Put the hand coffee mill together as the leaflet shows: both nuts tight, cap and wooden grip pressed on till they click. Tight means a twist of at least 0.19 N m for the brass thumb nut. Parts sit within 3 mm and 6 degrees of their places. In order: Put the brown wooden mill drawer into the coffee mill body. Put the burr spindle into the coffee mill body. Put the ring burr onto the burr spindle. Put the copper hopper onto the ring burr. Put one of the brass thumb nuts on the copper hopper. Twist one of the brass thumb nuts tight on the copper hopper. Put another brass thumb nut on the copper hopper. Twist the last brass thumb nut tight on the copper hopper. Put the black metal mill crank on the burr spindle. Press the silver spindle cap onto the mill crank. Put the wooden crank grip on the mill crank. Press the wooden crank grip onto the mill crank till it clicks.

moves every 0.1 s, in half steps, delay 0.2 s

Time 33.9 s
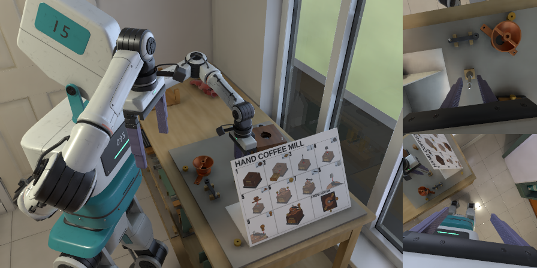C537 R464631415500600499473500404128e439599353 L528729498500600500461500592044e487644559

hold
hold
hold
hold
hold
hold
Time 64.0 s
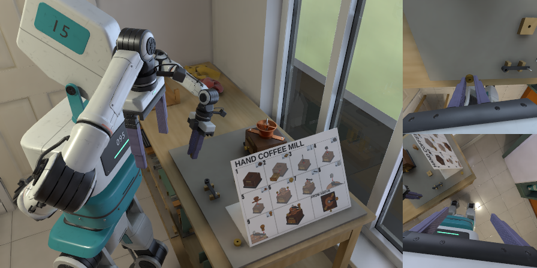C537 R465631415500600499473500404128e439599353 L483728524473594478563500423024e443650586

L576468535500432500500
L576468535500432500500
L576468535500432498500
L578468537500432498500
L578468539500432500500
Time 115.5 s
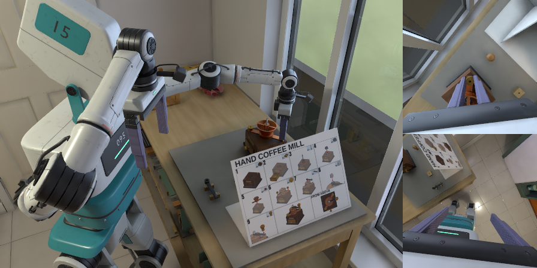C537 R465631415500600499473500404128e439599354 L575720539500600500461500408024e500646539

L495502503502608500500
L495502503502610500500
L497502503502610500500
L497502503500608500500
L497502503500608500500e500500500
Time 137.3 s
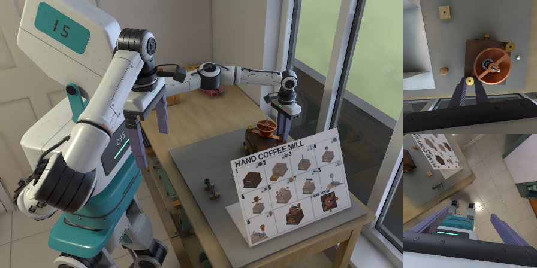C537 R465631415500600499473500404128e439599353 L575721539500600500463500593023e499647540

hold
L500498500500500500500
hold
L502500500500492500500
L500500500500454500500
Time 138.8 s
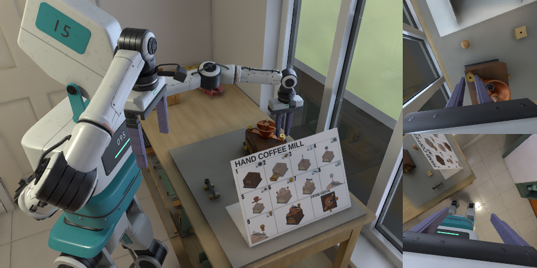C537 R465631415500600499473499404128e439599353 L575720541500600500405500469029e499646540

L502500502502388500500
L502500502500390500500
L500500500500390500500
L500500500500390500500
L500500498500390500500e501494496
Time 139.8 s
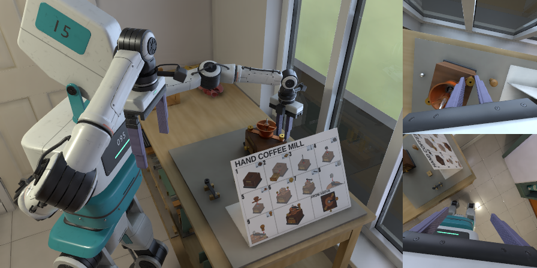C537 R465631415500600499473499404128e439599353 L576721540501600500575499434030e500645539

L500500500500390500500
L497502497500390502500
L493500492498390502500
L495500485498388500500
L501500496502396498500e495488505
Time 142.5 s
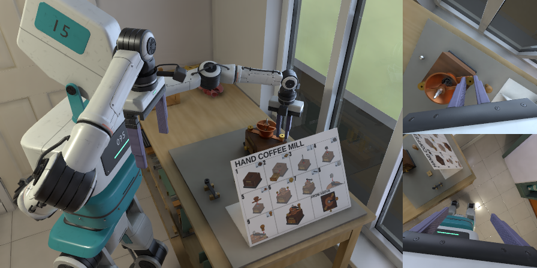C537 R465631415500600499473500404128e439599353 L575721539500600500578500437023e500645540

L498498502502602500500
L498498502502602500500
L498498502500602500500e500498498
L498498502500602500500
L498498502502600500500
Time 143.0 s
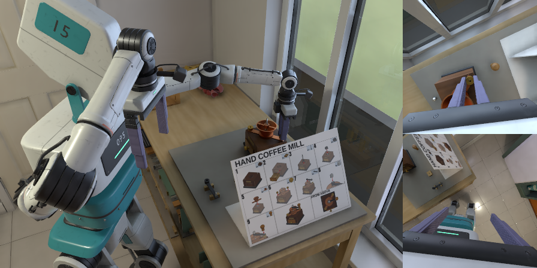C537 R465631415500600499473499404128e439599353 L575721539500600500502500400023e500646540

L498498502502590500500
L498498502500578500500
L498498502500574498500
L497498503500574498500e498494508
L497498503502574500500
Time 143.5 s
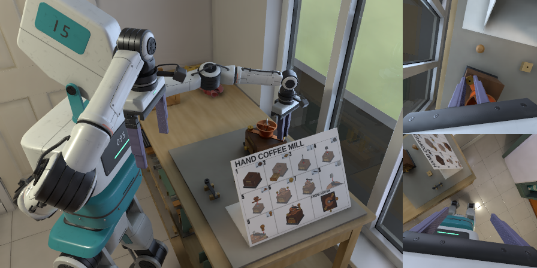C537 R465631415500600499473500404128e439599353 L575721539500600500424500435023e500647539

L498498502502568500500
L498498502500544500500
hold
hold
hold
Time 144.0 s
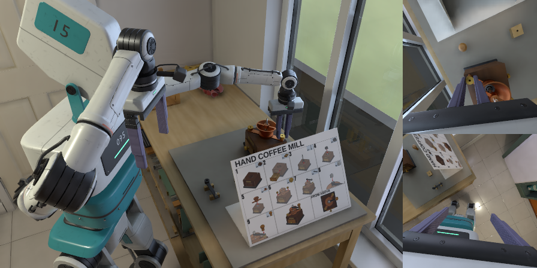C537 R465631415500600499473500404128e439599353 L575721539500600500401500489024e499646540

L498498500502522500500
L498498500502544500500
L498498500500552500500
L498498500500548500500
L498498502500530500500
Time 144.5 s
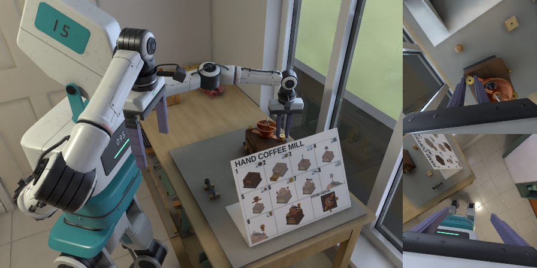C537 R465631415500600499473500404128e439599353 L575721539500600500401500511024e499647540

hold
hold
L498500502500520500500
L498500502500542500500
Re500502500 L498500502500550502500e501494494
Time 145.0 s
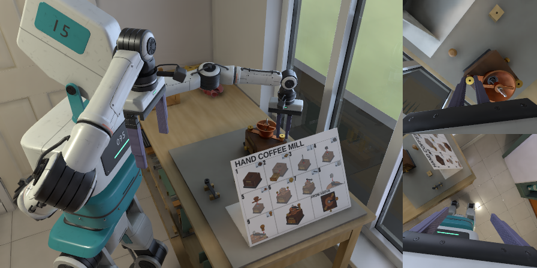C537 R465631415500600499473500404128e439599353 L575721539500600500404500529024e499647540

L498500502502546502500
L498500502502530500500
hold
hold
hold
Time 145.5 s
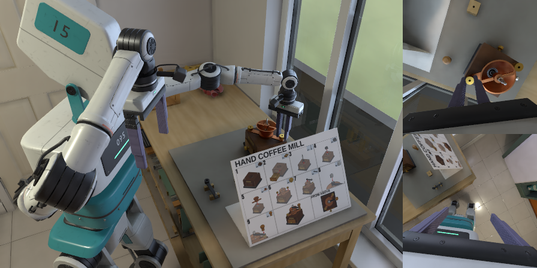C537 R465631414500600499473500404128e439599353 L575721539500600500421500561023e500646539

L498500502500522500500
L498500502500544500500
L498500502500550500500
L498500502500548500500
L499500504502530500500
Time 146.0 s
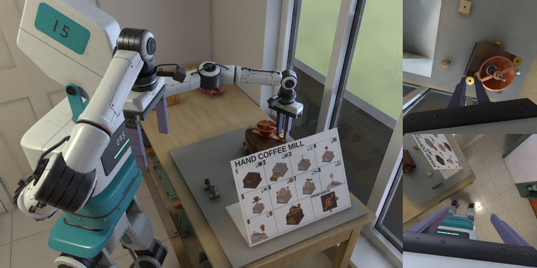C537 R465631415500600499473500404128e439599353 L575721539500600500433501574024e499647540

hold
hold
L500500502500522500500
L500500502500542500500
L498500502500548500500
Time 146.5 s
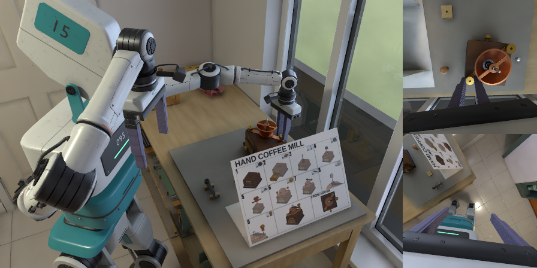C537 R465631414500600499473500404128e439599353 L575721539500600500453500588024e499647540

L500500502500546500500
L500500502500530500500
L500500502
hold
hold
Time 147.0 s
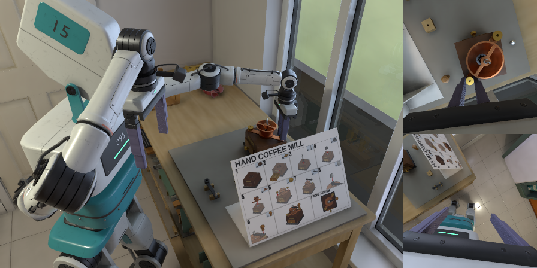C537 R465631414500600499473500404128e439599353 L575721539500600499486501599023e499648540

L500500502502502500514
L500500502502502500507
hold
L500500502500500500500
L500500498500476500500
L500500498500434500500e500494498
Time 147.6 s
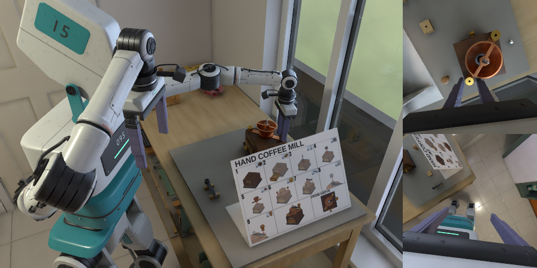C537 R464631415500600499473500404128e439599353 L574721539500600500487500599037e499648540

L500500498500406500500
L502498500500398500500
L495500495498398502500
L493500492500398502500
Re500500502 L497498497502396500500e500492502
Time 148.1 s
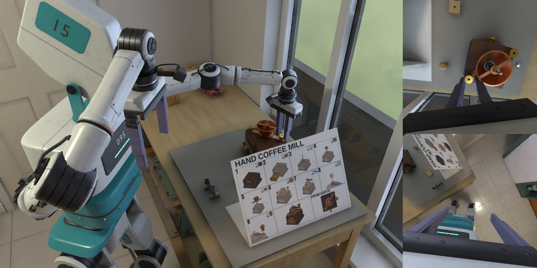C537 R465631415500600499473499404128e439599353 L575721540500600500432500573030e500647539

L500500500500396500500
L498500500500420500500
L495500495500462502487
hold
L495500495
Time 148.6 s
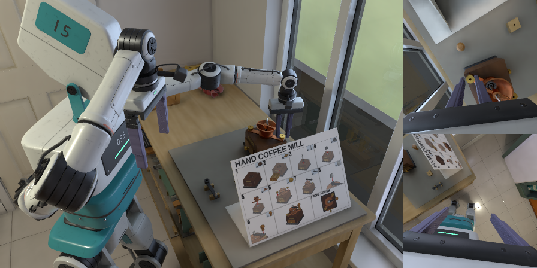C537 R465631415500600499473499404128e439599353 L575721540501600500401501488029e500647539

hold
hold
L498502502500500500500
hold
L498502502500500500492
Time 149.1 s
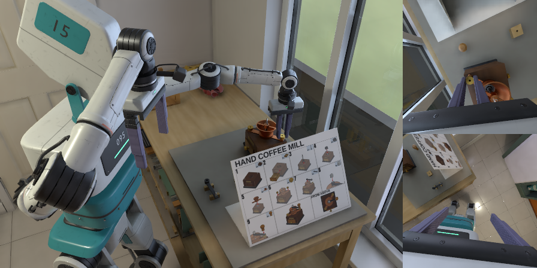C537 R465631415500600499473500404128e439599353 L575720539500600500401500487023e500646539

hold
hold
L498502502500522500500
L498502502500544500500
L498502502500554502500
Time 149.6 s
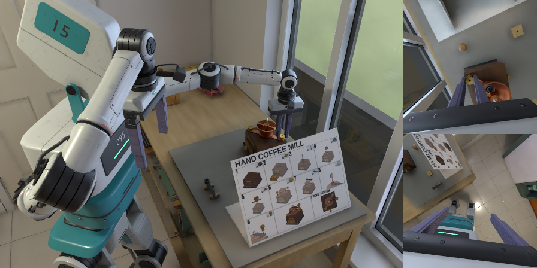C537 R465631414500600499473500404128e439599353 L575720539501600500401501486023e499646540

L498500500502550502500
L497500497502532500500
hold
hold
hold
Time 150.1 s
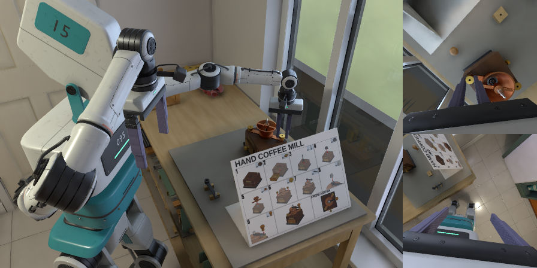C537 R465631415500600499473500404128e439599353 L575720539501600501403501524024e499647541

L500500500500500500500
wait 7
L500500500500500500514
L500500500500500500506
hold
hold
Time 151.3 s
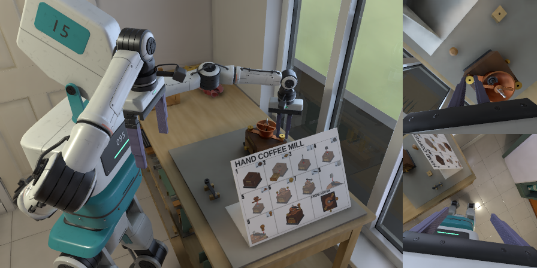C537 R464631415500600499473500404128e439599353 L575720539501600500403501525024e499647540

hold
L500484500
L498460500500502502500
L495442497500500502500
L491436496
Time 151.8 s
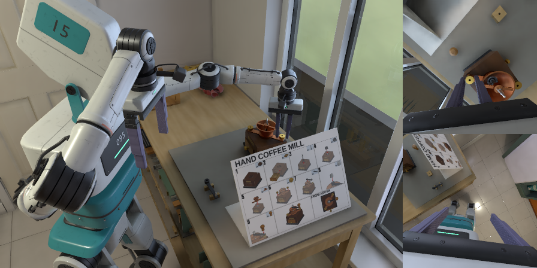C537 R465631415500600499473499404128e439599353 L575718539501600500403501525030e499645540

L474450488500494500500
L452472475500488500500
L436494466500486502520
L421510457500482502500e456488564
L412522453498480502500
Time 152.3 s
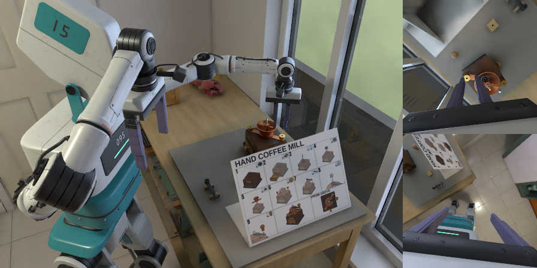C537 R464631415500600499473500404128e439599353 L569706536501600500402501520030e494639549

L408528452498480502500
L410530452498478502500
L412530451499478504500
L410530450499480504500
L410530450500480502500
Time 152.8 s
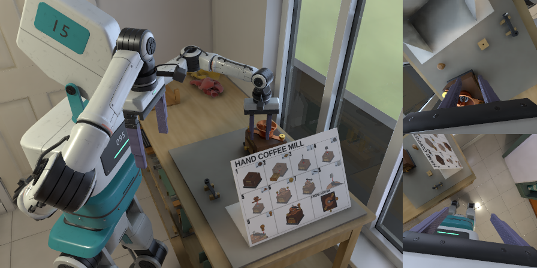C537 R464631415500600499473500404128e439599353 L546711524502600500400502502050e482640564

L410530450498480502500
L410530452497480503500
L412528453499478504500e495502505
L412528453500478502500e500498500
L412528451500480502500
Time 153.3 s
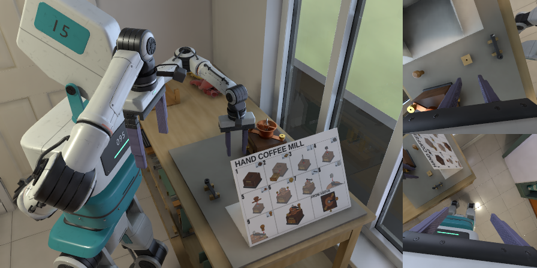C537 R464631415500600499473500404128e439599353 L522719510501600500401501483050e476643570

L414528453498480502500
L423524459498482502500
L441518469500486502500
L463512480500492502500
L484506490
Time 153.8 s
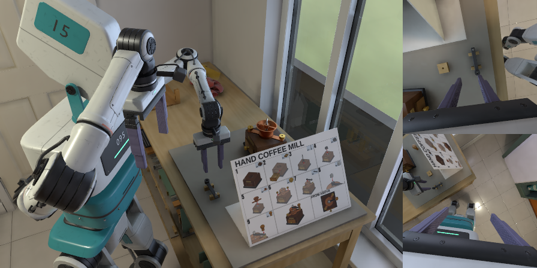C537 R464631415500600499473499404128e439599353 L499727497501600500407501464050e479644568

hold
hold
hold
hold
L502516500
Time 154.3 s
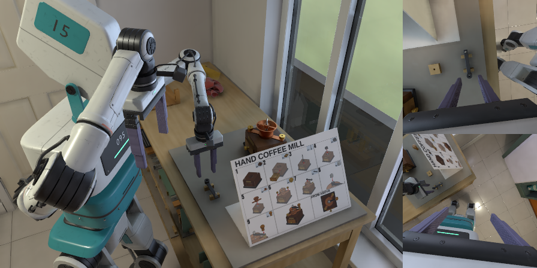C537 R464631415500600499473500404128e439599353 L494728495500600500408500461050e480644567

L503534503
L502542502
L500542500
L500538500e508506493
L500530500
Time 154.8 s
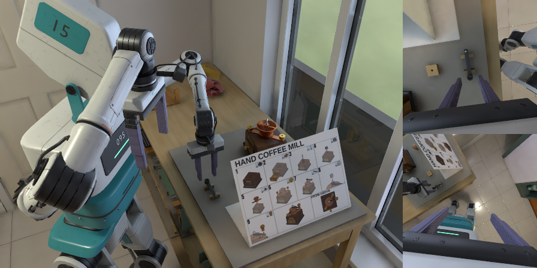C537 R465631415500600499473500404128e439599353 L494736495500600500408500461050e482647566

L500516500
L500504500
hold
L500500500500500500464
L500500500
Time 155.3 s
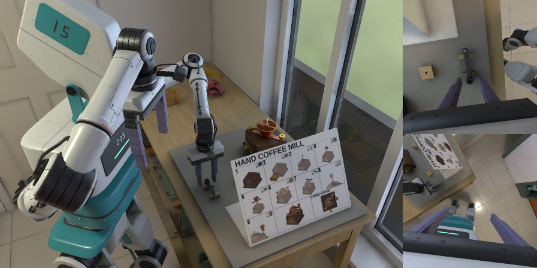C537 R464631415500600499473500404128e439599354 L494741495500600500408500461050e483648565

hold
hold
hold
hold
hold
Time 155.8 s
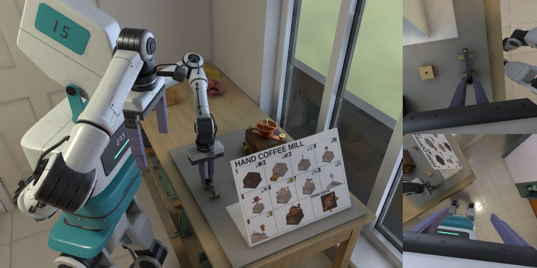C537 R464631415500600499473500404128e439599354 L494741495500600500408500461020e483648564

L500500500500500500493
L500500500500500500504
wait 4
L503476503
L510450508
L530436523
L550432541500502500500
L564438553500504500500
L572448556500504500500
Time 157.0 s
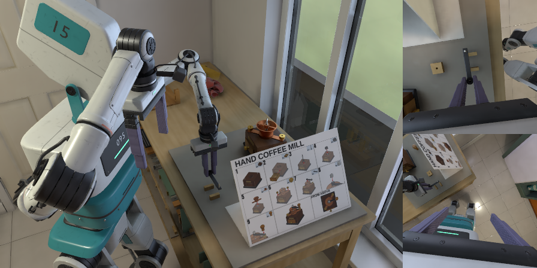C537 R464631414500600499473500404128e439599354 L499730498500600500408500461020e479645568

L575456559502504500500
L575456561502504500500e491490506
L575456561500504498500e496488501
L577456559500504498500e503488497
L575458561502504498500e508490493
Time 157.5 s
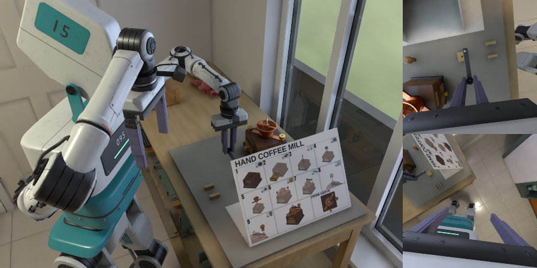C537 R465631415500600499473500404128e439599353 L521715516499600499406499465020e472642573

L575456559502504498500e513486488
L575456559500504498500
L577456561500506498500
L577458561
L575464559502504498500
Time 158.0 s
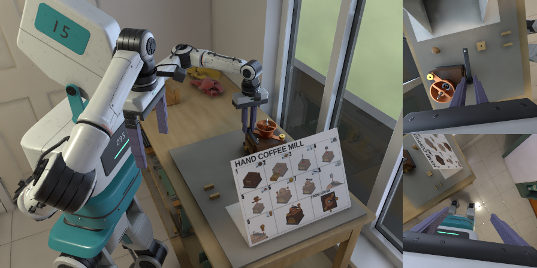C537 R464631414500600499473500404128e439599353 L539704532499600499405499469020e474640571

L570478554502504498500
L561494548502504498500
L542512532
L519526514
L507520506
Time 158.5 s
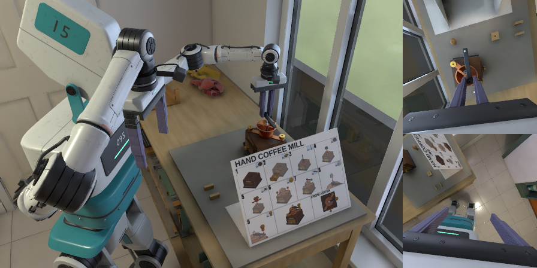C537 R465631415500600499473500404128e439599353 L558697547498600499404498473020e484637562

L502508502500500498500
hold
hold
hold
L500502500
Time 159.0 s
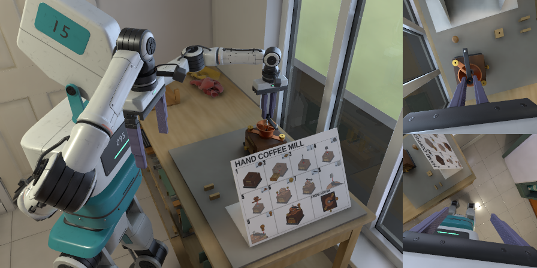C537 R464631415500600499473500404128e439599353 L559701548500600500404500473020e485638561

L500504500
L500508500
L500512500e500496500
L500514500
L500514498
L498516500
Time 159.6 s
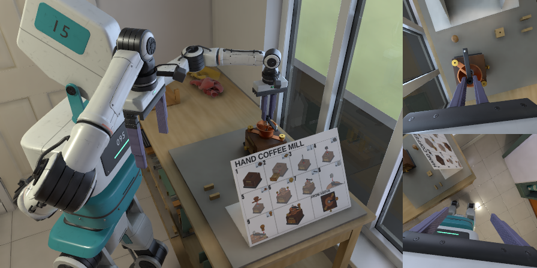C537 R464631415500600499473500404128e439599353 L559703548500600500404500473020e485638561

L500516500
L500514500
L500512500
L500508500
hold
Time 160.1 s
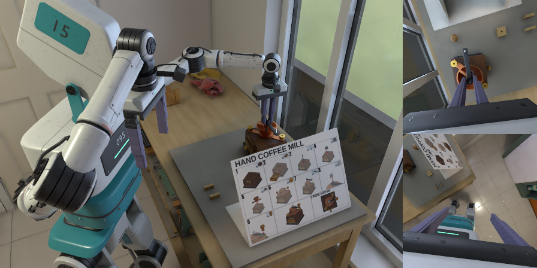C537 R465631415500600499473500404128e439599353 L559708548500600500404500473020e485639561

hold
hold
L500500500
hold
hold
hold
L500500500500500500524
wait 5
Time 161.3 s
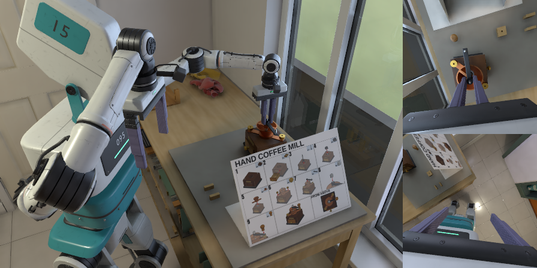C537 R464631415500600499473500404128e439599353 L559708548500600500404500473024e485640561

L500492500
L500474500
L497462505
L490468518500496500500
L482490537500492500503
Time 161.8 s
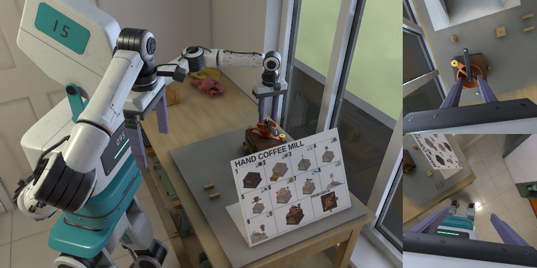C537 R465631415500600499473500404128e439599353 L559704548500600500404500473044e485639561

L475518558500488500500
L469542571500484500500
L466556574500482500500
L466562574500482500500
L469566571500484500500
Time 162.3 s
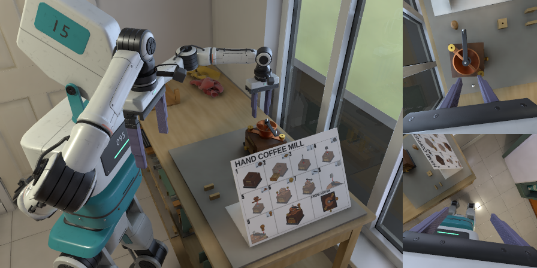C537 R464631415500600499473500404128e439599353 L551709564500600500408500461047e476642570

L472568566500486500500
L475572558500488500500
L480570545500490500500
L488558526500494498500e496508501
L494538511
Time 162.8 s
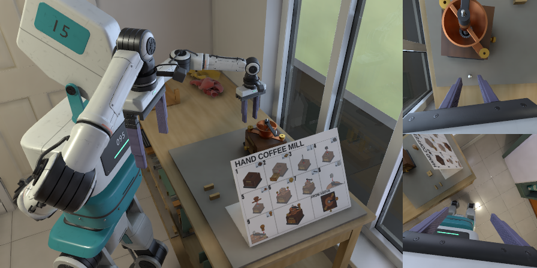C537 R464631415500600499473500404128e439599353 L544726579500600500413499450047e470647574

L498518502
hold
hold
hold
hold
L502514500502498502500
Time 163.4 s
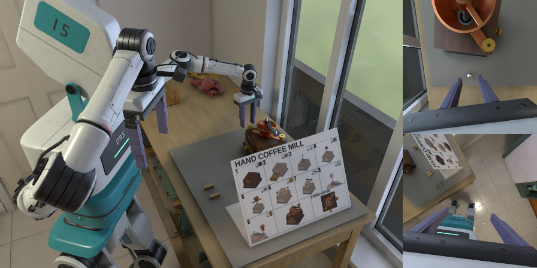C537 R464631415500600499473500404128e439598353 L543734582501600500414500449047e470648575

L502530500
L502542500
L500542500
L500536500
L500526500
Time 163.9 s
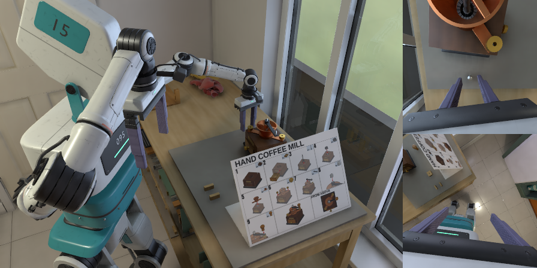C537 R465631415500600499473500404128e439598353 L543740582499600500415499448047e472650573

L500514500
L500504500
hold
L500500500500500500463
hold
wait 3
